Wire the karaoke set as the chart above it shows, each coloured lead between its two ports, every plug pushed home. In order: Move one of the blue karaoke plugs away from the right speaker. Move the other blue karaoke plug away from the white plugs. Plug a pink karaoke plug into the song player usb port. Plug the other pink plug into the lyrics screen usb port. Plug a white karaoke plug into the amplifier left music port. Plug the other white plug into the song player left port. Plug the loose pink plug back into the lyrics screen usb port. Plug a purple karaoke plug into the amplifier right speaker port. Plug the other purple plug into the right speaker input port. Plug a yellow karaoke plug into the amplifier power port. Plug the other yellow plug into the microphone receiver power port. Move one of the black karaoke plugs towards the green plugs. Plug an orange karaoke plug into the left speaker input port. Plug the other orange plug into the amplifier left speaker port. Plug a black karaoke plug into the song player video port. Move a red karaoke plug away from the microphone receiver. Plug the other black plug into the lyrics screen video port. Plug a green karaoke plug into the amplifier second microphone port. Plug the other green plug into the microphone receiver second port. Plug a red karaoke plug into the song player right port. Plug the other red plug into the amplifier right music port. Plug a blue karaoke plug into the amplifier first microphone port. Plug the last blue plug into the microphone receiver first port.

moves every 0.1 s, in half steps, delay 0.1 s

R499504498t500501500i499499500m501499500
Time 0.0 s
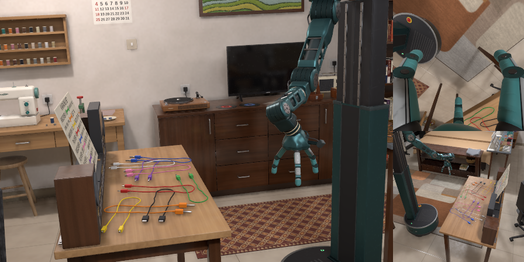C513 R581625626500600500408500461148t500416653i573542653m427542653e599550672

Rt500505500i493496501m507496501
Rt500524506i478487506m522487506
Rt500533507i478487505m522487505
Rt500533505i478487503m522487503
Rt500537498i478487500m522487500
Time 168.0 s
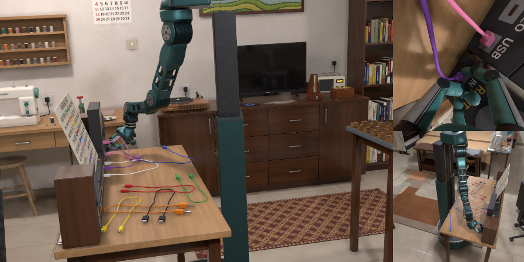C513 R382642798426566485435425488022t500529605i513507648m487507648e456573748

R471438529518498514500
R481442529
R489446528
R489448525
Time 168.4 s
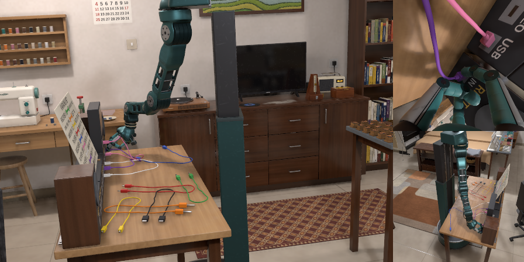C513 R382642799426566485436424487022t500529605i513507649m487507649e457574747

hold
R487450527
hold
hold
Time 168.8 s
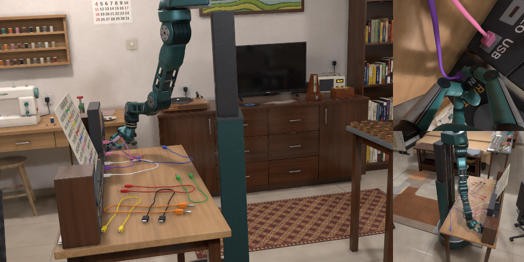C513 R383642799425565486437424485022t500529605i513508649m488507649e458574747

Ri499499497m500500497
Ri509505498m491505498
R488450524t500501501
Ri509505497m491505498
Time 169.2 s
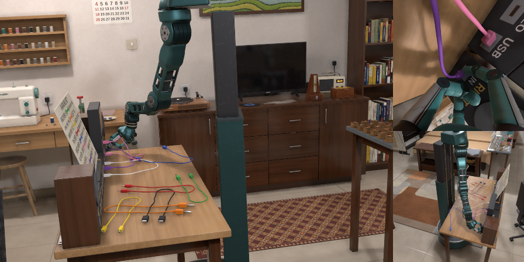C513 R383641800425565486437424485028t500529605i518511648m485509647e458574747

R484454519512500509500i507504500m494504501
Ri501501503m498501504
Ri496497503m502499504
Ri494497503m503498503
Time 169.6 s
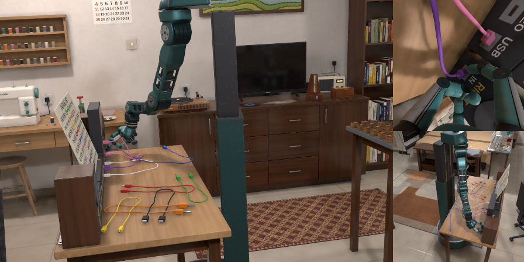C513 R383641799425565486437424486040t500530606i525514649m477513649e458574747

Ri497498502m502499502
Ri499499502m500500502
hold
Rm500500501
hold
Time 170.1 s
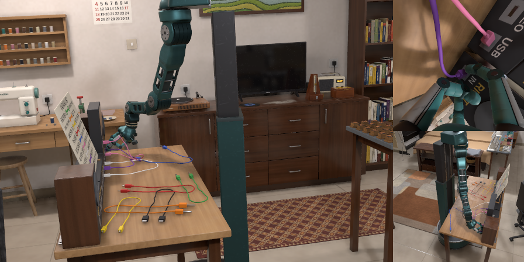C513 R383641799425565486437424486035t500530606i521512652m479512652e458574747

hold
R483450525
R483446527
R481446529
hold
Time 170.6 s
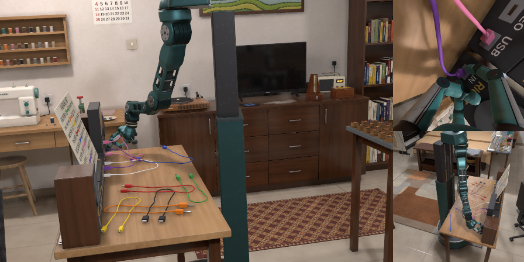C513 R383641800425565486436424486035t500530606i521512652m479512653e457574747

hold
hold
R497436520
R511424515512500509500
R532434499509500506500
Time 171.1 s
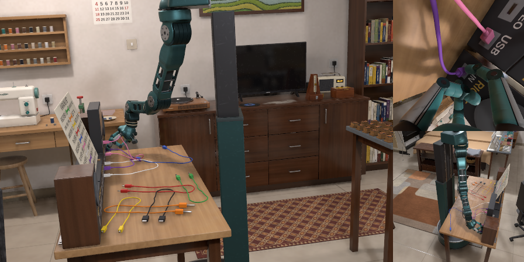C513 R383640800425565485436424486035t500530606i521512652m479512653e458574747

R550454483507500502500
R573478464504498502500
R589494452501498502500
R598496448
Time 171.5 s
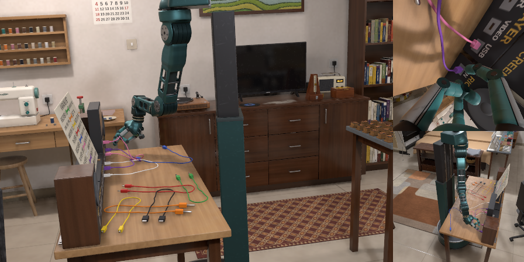C513 R395634795426566486436425486035t500530606i521512652m479512653e466580739

R604492449503498500500
R605494447
R603498444
R591500438500498500500
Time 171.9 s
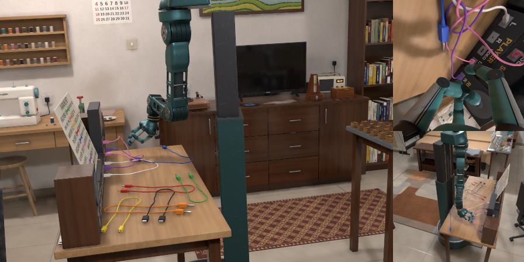C513 R416632785426566486436425484035t500530606i521512652m479512653e479585724

R576502434499496498500
R555504443
R535504457
R518504474
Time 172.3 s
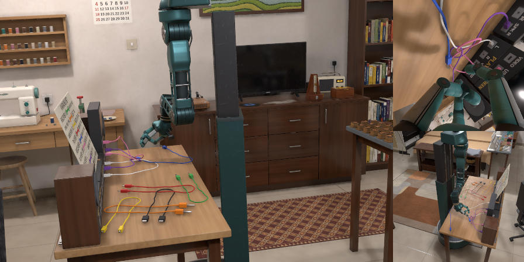C513 R432631773427566485436425483035t500530606i521512652m479512653e485586709

hold
hold
R503504498
B499500501
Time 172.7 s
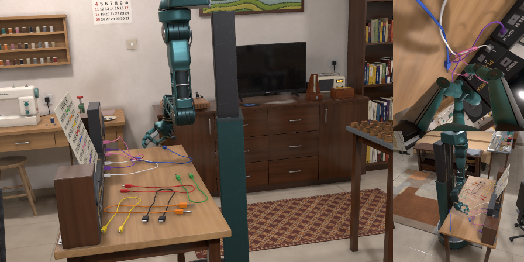C513 R433632770427567484436425483035t500530606i521512652m479512653e485586706

B494500510
B484500526
R506502495 B473499547
B464498565
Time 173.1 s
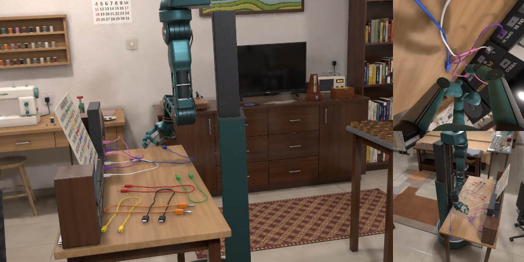C513 R434632769428567483436426482035t500530606i521512652m479512653e488586706

R510500493 B460497575
B459496576
B461497570
B468497557
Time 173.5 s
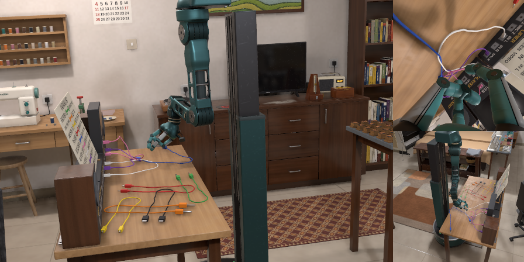C513 R444632755431566470441425471035t500530606i521512652m479512653e505586704

B478498541
B490498523
R485510493 B503499516
B517499524
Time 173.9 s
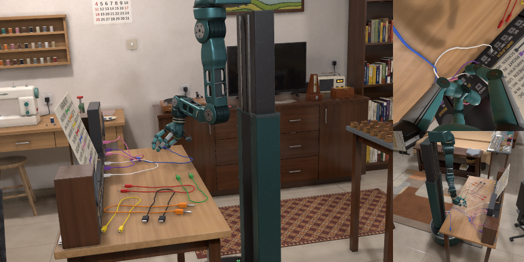C513 R449631749435566462444425465035t500530606i521512652m479512653e516586705

B528499539
B537500552
R483508490 B542501563
R490506490 B543501566
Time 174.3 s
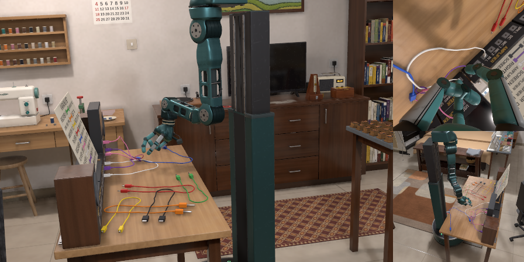C513 R436631736439566455449425459035t500530606i521512652m479512653e507586701

B540500561
B533500550
B523499537
B510499520
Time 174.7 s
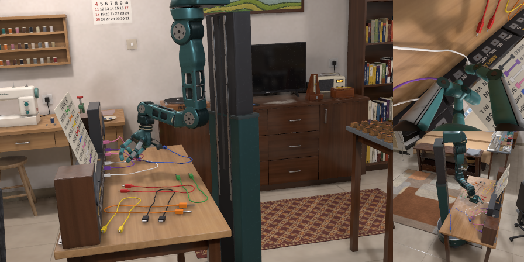C513 R417632713448567446456425450035t500530606i521512652m479512653e494586691

hold
R501502504
hold
hold
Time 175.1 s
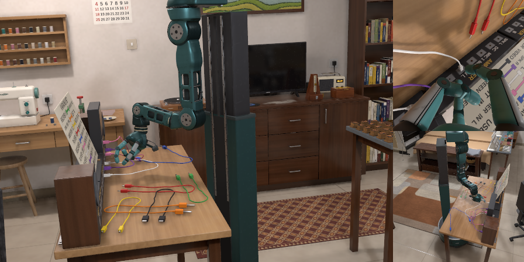C513 R415632707451567444458425448035t500530606i521512652m479512653e491586689

hold
hold
hold
R501502484
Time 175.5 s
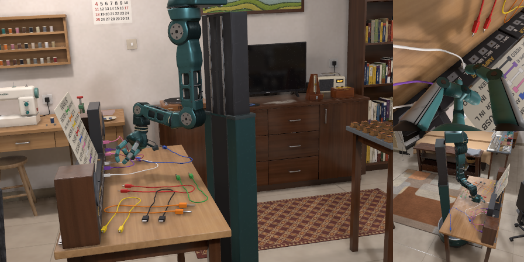C513 R415632710450566444458425449035t500530606i521512652m479512653e492586689

hold
R496504495
R499502488498500501500 B500500500
R502502462497500502500
